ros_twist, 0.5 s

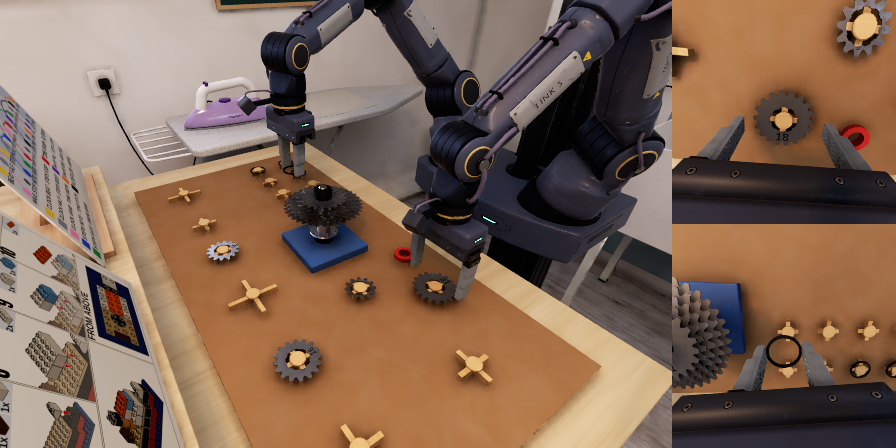R 544 -201 133, 0 0 -100, 8 -100 0, 41. L 466 160 54, 0 0 -100, 1 -100 0, 91. Base. Camera 879 460 482, -46 -68 -56, -83 56 0

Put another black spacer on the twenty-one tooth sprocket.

right_twist: {linear: {x: 0.016, y: 0.207, z: 0.084}, angular: {x: 0.01, y: 0.00, z: 0.10}}
right_gripper: {position: 0.001}
left_twist: {linear: {x: 0.000, y: 0.001, z: 0.000}, angular: {x: 0.00, y: 0.00, z: 0.00}}
left_gripper: {position: 0.091}
cmd_vel: {linear: {x: 0.000, y: 0.000}, angular: {z: 0.000}}
